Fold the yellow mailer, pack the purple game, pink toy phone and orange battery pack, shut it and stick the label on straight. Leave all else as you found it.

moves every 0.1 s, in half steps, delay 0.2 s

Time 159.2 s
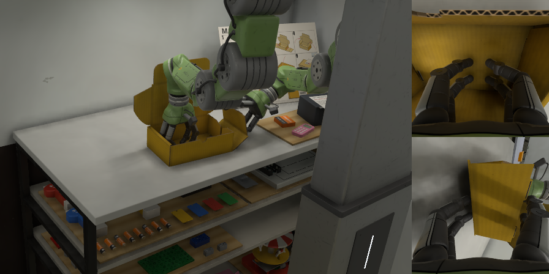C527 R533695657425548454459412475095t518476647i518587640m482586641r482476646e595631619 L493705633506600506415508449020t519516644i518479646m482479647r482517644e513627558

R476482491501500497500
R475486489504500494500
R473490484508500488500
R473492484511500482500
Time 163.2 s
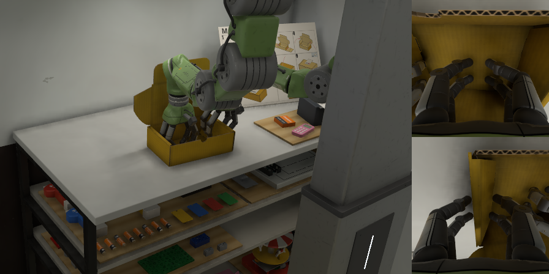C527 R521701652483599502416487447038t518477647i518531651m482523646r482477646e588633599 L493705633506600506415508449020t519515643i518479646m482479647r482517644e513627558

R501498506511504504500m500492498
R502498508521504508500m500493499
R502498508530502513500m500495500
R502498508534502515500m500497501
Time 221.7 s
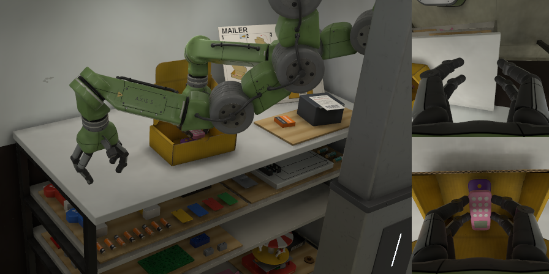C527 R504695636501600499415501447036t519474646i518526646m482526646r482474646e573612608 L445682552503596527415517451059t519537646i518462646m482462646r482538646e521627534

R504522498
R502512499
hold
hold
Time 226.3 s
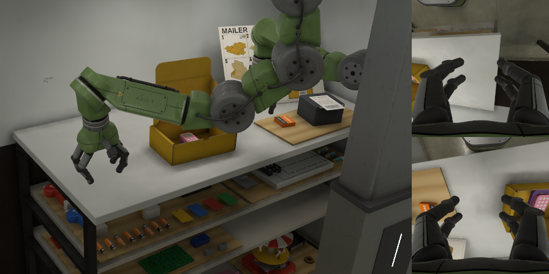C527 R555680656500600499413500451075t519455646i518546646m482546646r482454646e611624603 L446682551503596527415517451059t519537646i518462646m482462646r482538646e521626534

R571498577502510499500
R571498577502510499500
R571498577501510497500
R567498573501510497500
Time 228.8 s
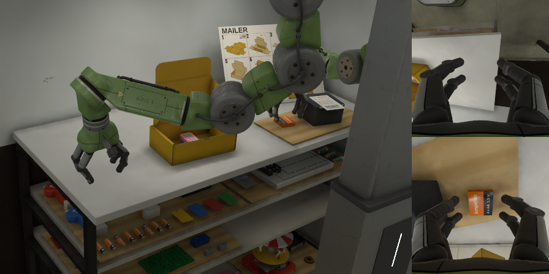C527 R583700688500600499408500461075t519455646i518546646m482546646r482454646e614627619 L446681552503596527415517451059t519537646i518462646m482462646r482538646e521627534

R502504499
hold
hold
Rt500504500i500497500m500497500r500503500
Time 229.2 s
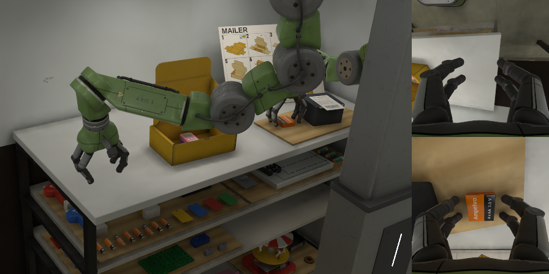C527 R583703688500600500408500461075t519455646i518546646m482546646r482454646e614628619 L446681552503596527415517451059t519537646i518462646m482462646r482538646e521627534

Rt500509500i500491500m500491500r500509500
R504500498t500513500i500488500m500488500r500513500
Rt500512500i500488500m500488500r500512500
Rt500502500i500497500m500497500r500503500
Rt500504499i500492499m500492499r500507499
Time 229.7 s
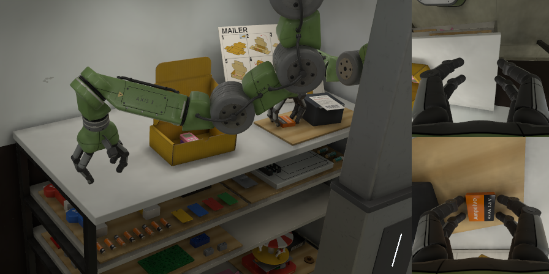C527 R583703688500600500408500461050t519468646i518534646m482534646r482467646e614628618 L446682552503596527415517451059t519537646i518462646m482462646r482538646e521627534

Rt500511498i500484497m500484497r500516497
Rt500518496i500475493m500475493r500525493
Ri500476493
Rm500476493
hold
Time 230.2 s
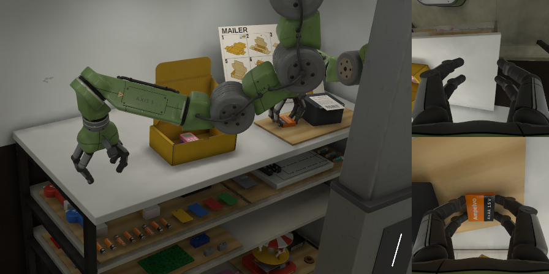C527 R583703688501600500408500461046t519469646i518532646m482532646r482469646e614628618 L446681552503596527415517451059t519537646i518462646m482462646r482538646e521627534

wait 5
R502492499
R502462499
R501426497
R501406497
R497404495
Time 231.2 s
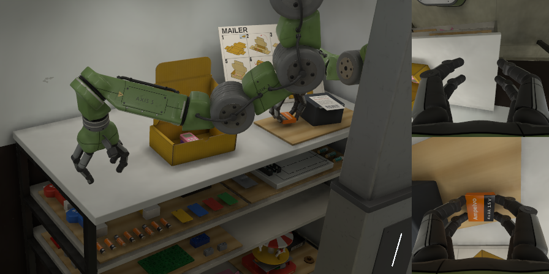C527 R583692688500600501408500461046t519469646i518532646m482532646r482469646e615627617 L446682552503596527415517451059t519537646i518462646m482462646r482538646e521627534

R479426474498496501500
R460456450498494501500
R445480433499492498500
R437496425499492498500
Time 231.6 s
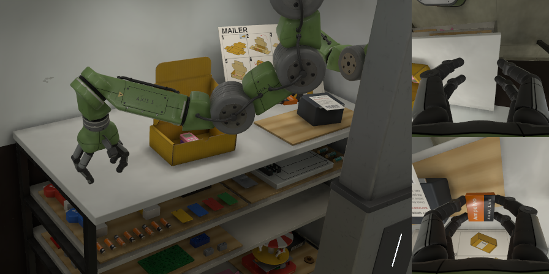C527 R578679683500600501409500459046t519469646i518532646m482532646r482469646e614623614 L446681552503596527415517451059t519537646i518462646m482462646r482538646e521627534

R435502422498492501500
R435504422498492501500
R435504422498492501500
R435502422498490501500
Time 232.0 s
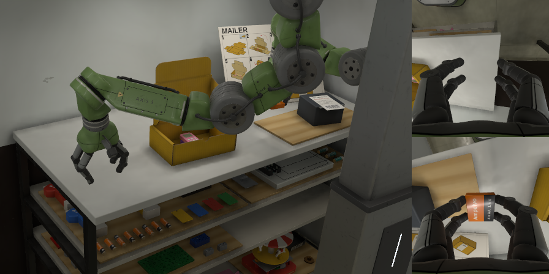C527 R562679664501600501412501453046t519469646i518532646m482532646r482469646e613623606 L446682551503596527415517451059t519537646i518462646m482462646r482538646e521627534

R434502425498492501500
R429504427498494501500
R423504434498494501500
R419502443
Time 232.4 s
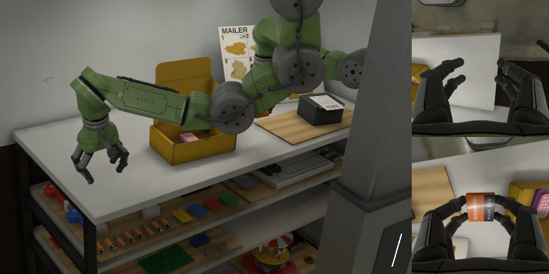C527 R547680648501600501414501448046t519469646i518532646m482532646r482469646e609623602 L446682551503596527415517451059t519537646i518462646m482462646r482538646e521627534

R414500447499498503500
R411500451
R413500454
R413500454
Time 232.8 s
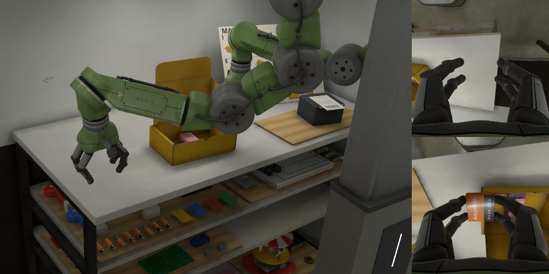C527 R527681637501600500415501447046t519469646i518532646m482532646r482469646e598620602 L445682552503596527415517451059t519537646i518462646m482462646r482538646e521627534

R421498457
R433498465
R462498480
hold
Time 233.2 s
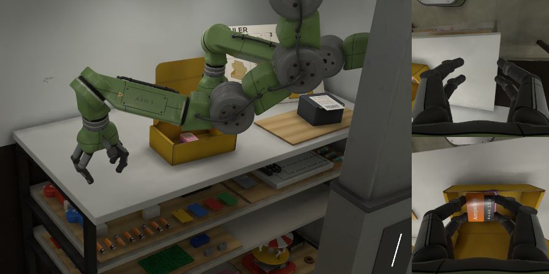C527 R511681628501600500415501447046t519469646i518532646m482532646r482469646e584615602 L445682551503596527415517451059t519537646i518462646m482462646r482538646e521627534

hold
hold
hold
hold
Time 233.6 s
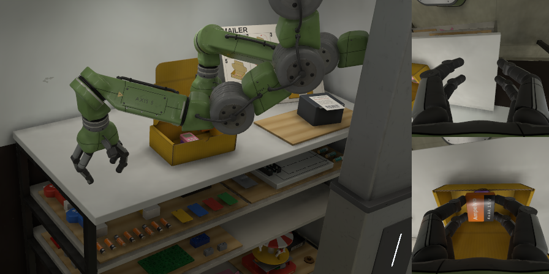C527 R510681628501600500415501447046t519469646i518532646m482532646r482469646e583615602 L446681551503596527415517451059t519537646i518462646m482462646r482538646e521627534

R480504524
R461514549
R466538546
R481562526
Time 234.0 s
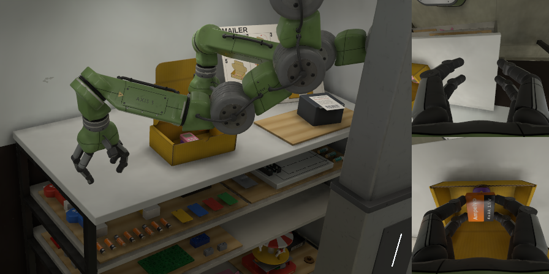C527 R506683633501600500415501447046t519469646i518532646m482532646r482469646e577612606 L446681551503596527415517451059t519537646i518462646m482462646r482538646e521627534

R496558511
R503540503
R505528497
R504518498
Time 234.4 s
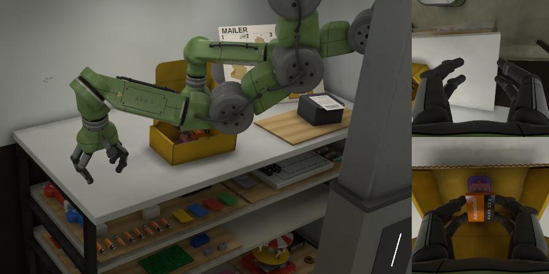C527 R503695637501600500415501447046t519469646i518532646m482532646r482469646e572611609 L445682552503596527415517451059t519537646i518462646m482462646r482538646e521627534

R502510499
hold
hold
hold
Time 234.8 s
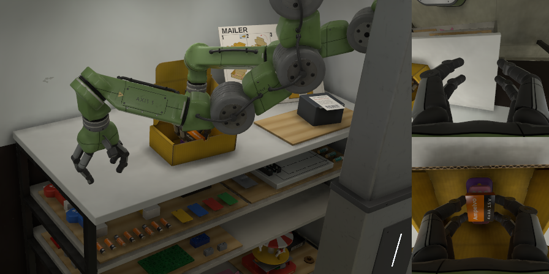C527 R503698637500600500415500447046t519469646i518532646m482532646r482469646e572612609 L446682551503596527415517451059t519537646i518462646m482462646r482538646e521627534

hold
hold
R504498500
hold
R504498500
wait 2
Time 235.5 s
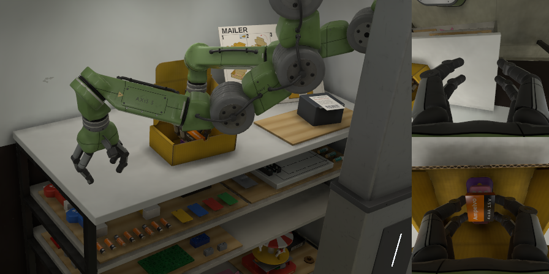C527 R503698637500600500415500447046t519469646i518532646m482532646r482469646e572612609 L445682551503596527415517451059t519537646i518462646m482462646r482538646e521627534

hold
Rt500508498i500488498m500488498r500512498
Rt500501500i500499500m500499500r500501500
Rt500499500i500501500m500501500r500499500
Rt500498500i500501500m500501500r500499500
Rt500498500i500501500m500501500r500498500
Rt500498500i500502500m500502500r500498500
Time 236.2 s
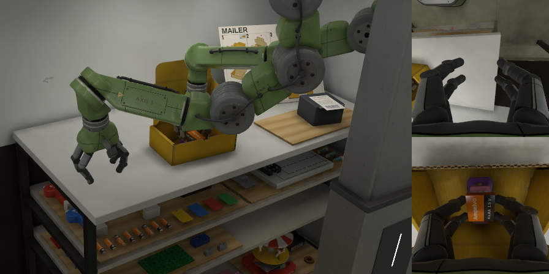C527 R503698637500600500415500447051t519467646i518534646m482534646r482467646e572612609 L446682551503596527415517451059t519537646i518462646m482462646r482538646e521627534

Rt500492500i500509500m500509500r500491500
Rt500492500i500508500m500508500
hold
Ri500502500m500502500
hold
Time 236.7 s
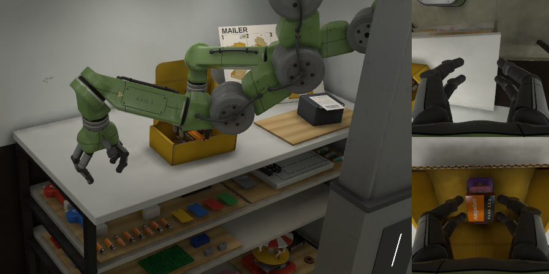C527 R504698637500600500415500447066t519459646i518541646m482541646r482460646e572612609 L445682551503596527415517451059t519537646i518462646m482462646r482538646e521627534

hold
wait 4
R504482498
R504450498e511500495
R507430492e518504492
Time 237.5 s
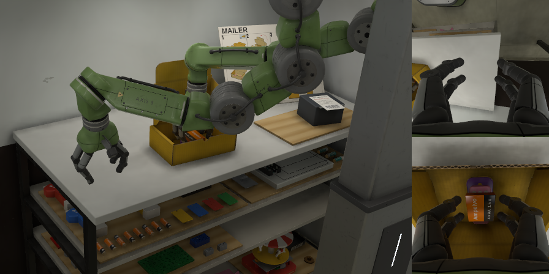C527 R504695637500600500415500447068t519458646i518542646m482542646r482458646e573612609 L445682552503596527415517451059t519537646i518462646m482462646r482538646e521627534

R518428481
R529444467
R539470456
R534490460
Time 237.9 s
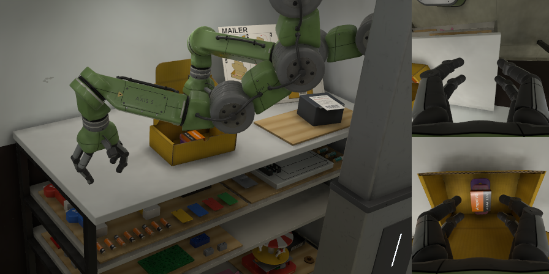C527 R507682632499600501415500447068t519458646i518542646m482542646r482458646e579614605 L446682551503596527415517451059t519537646i518462646m482462646r482538646e521627534

R517498479
hold
hold
R503498501
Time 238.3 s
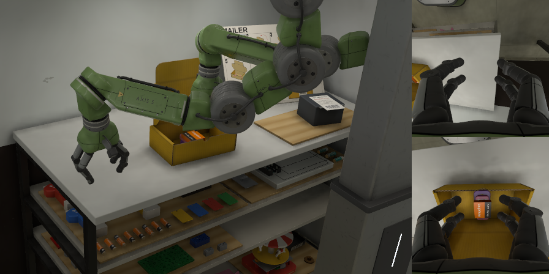C527 R510681628500600500415500447068t519458646i518542646m482542646r482458646e584616602 L446682551503596527415517451059t519537646i518462646m482462646r482538646e521627534

B499503500
B498513500
R503498497 B497526500
B496535500
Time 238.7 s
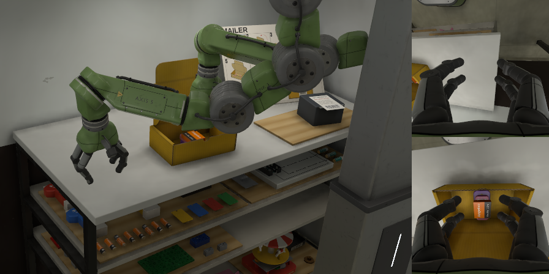C527 R510681627500600500415500447068t519458646i518542646m482542646r482458646e582616601 L445681551503596527415516451059t519537646i518462646m482462646r482538646e519627533

B495538500
B495534500
B497523500
B499509500
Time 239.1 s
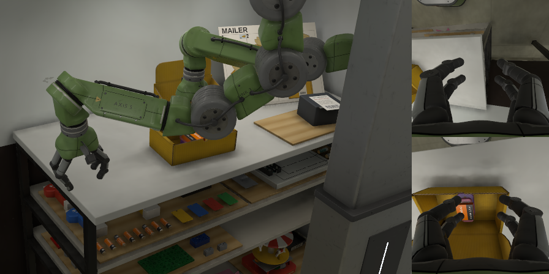C527 R496681616501600500415501447068t519458646i518542646m482542646r482458646e570616591 L431682539504596527415517451059t519537646i518462646m482462646r482538646e507627523

hold
hold
hold
hold
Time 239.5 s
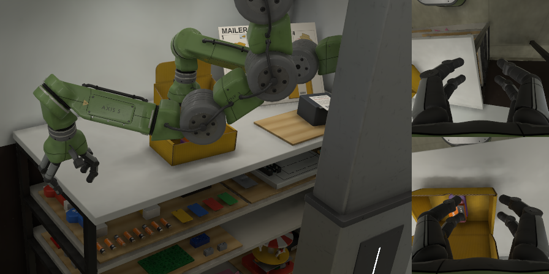C527 R497681617500600500415500447068t519458646i518542646m482542646r482458646e569616590 L432681540503596526414516451059t519537646i518462646m482462646r482538646e506627522

hold
hold
hold
hold
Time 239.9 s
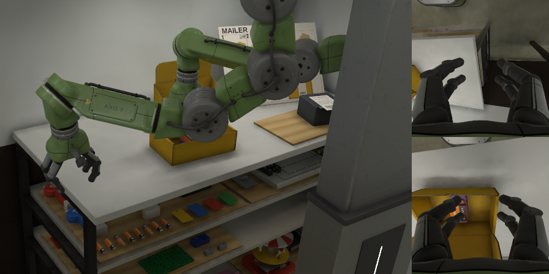C527 R495681615501600500415501447068t519458646i518542646m482542646r482458646e568616590 L430682538504596527415517451059t519537646i518462646m482462646r482538646e505627522

hold
R507488506501514506500t500503500i500497500m500497500r500503500 L524496533500500496500
R506478508502528510500t500509500i500491500m500491500r500509500 L537498562501502488500
R507476510503534512500t500512500i500488500m500488500r500512500 L547498578500502485500
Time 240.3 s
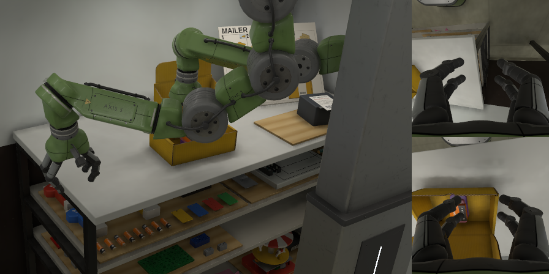C527 R496680616499600500413499451067t519459646i518542646m482542646r482459646e569616589 L432681542504596527415518451059t519538646i518462646m482462646r482538646e506627522

R506476513504534514500t500512500i500488500m500488500r500512500 L550496585501502482500
R509474514504534514500t500511500i500488500m500488500r500512500 L553498586501502482500
R509474511501534513500t500504499i500494499m500494499r500506499 L554496588501502484500
R508476512501534513500t500501500i500499500m500499500r500501500 L554496588501502484500
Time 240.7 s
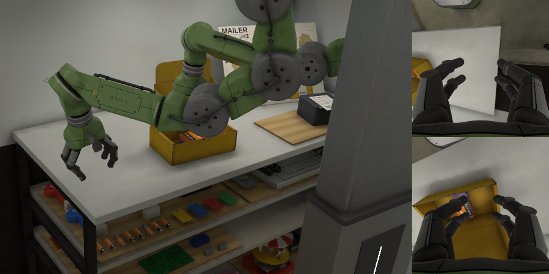C527 R496675619490599505404491474038t519474646i518528647m482528647r482472646e575617588 L442681560517595526417528452059t519538646i518462646m482462646r482538646e508625526

R508476512503534512500t500501500i500499500m500499500r500501500 L554496588503502483500
R508476512503532512500t500508499i500489498m500489498r500510498 L553496586502502481500
R508476512504532514500t500501500i500498500m500499500r500501500 L551496587501502482500
R508476512504534514500t500503499i500495499m500495499r500505499 L552498588501502484500
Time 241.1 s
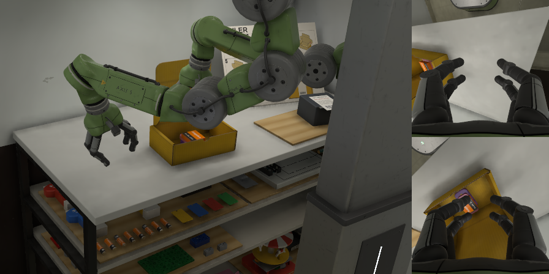C527 R497669622481598511402481502025t519479646i518520646m482521645r482479645e580618587 L456681581530592526421539453059t519538646i518462646m482462646r482538646e507623532

R508476512503534512500t500498501i500503501m500503501r500497501 L555500585503500483500
R508474512503534512500r500498501 L556504584505500482500
R508476512501534513500t500498501 L558512579507502481500
R508476512504534514500 L557524566510500480500
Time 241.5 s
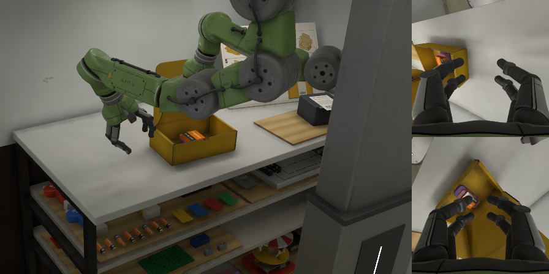C527 R498664625477596518407473524028t519478646i518522646m482522646r482478646e584619586 L466681598541587526425548454059t519538646i518462646m482462646r482538646e505621538

R507476510504534514500 L552534551511500482500
R507474510503532512500 L536534530509500487500
R506474513503532512500 L517532514
R506472513504534514500 L506532504
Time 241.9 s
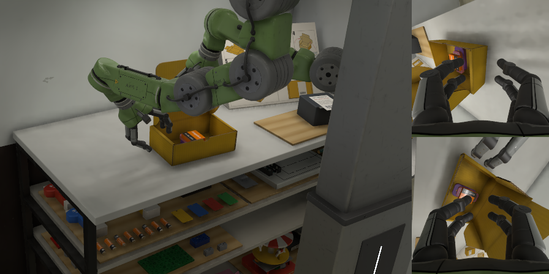C527 R499658628473592527421463548029t519477647i518522646m482523646r482477646e586619584 L477688610552579531433561458059t519538646i518462646m482462646r482538646e503622543

R506470513504534514500 L502530499
R504470514503534512500 L502518499
R502464519503534512500
R496452526503532512500
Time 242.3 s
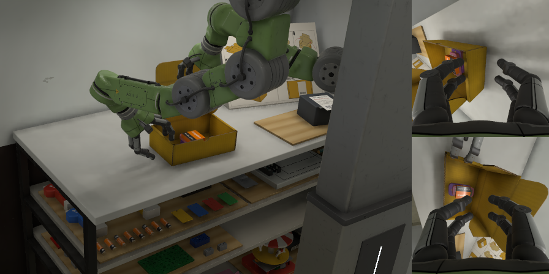C527 R500652632473589536440455565029t519477647i518522646m482523646r482477646e587618583 L477694610552579532433561459059t519538646i518462646m482462646r482538646e503624543

R491440533502528510500
R483434543502516508500
R474440549502506504500
R471460551
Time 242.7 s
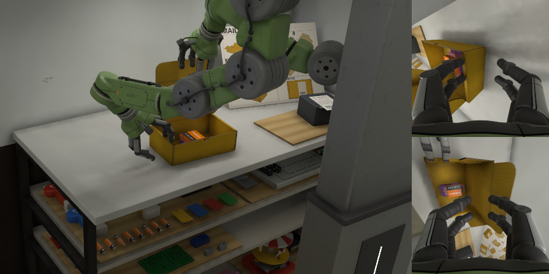C527 R497641639473587542454450574029t519477647i518522646m482523646r482477646e582613586 L477694610552579532433561458059t519538646i518462646m482462646r482538646e503624543

R472488548
R479512536500500500500 L502498499
R489528523
R495538513
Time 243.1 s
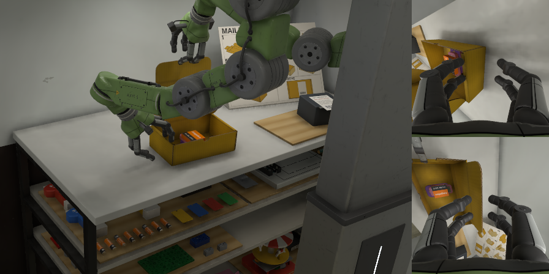C527 R490638650474587542455451574029t519477647i518522646m482523646r482477646e574608592 L477694610552579532433561458059t519538646i518462646m482462646r482538646e503624543

R501536506
R503524501
hold
hold
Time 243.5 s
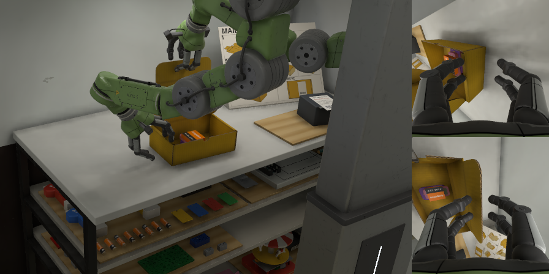C527 R490645651474587542455450574029t519477647i518522646m482523646r482477646e574610593 L477694610552579532433561458059t519538646i518462646m482462646r482538646e503624543

hold
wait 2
R501498497 L503496497
hold
hold
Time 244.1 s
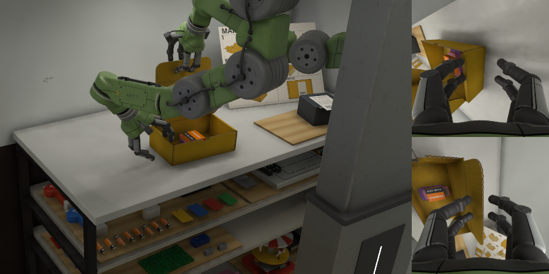C527 R489645651474587542455450574029t519477647i518522646m482523646r482477646e574611592 L477694610552579532433561458059t519538646i518462646m482462646r482538646e503624543

hold
L504504498
L504512498
L502516499
L502516499
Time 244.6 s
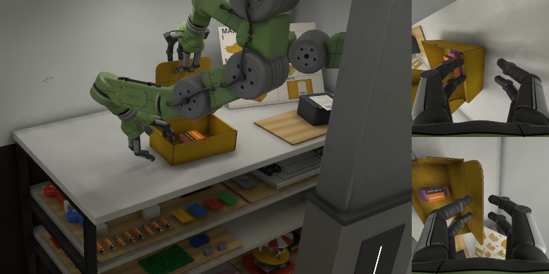C527 R489645651474587542455450574029t519477647i518522646m482523646r482477646e573610592 L477695610552579532433561459060t519538646i518461646m482461646r482538646e503625543

L504514500
Li500505501m500505501
Li500507501m500507501
Li500508501m500508501
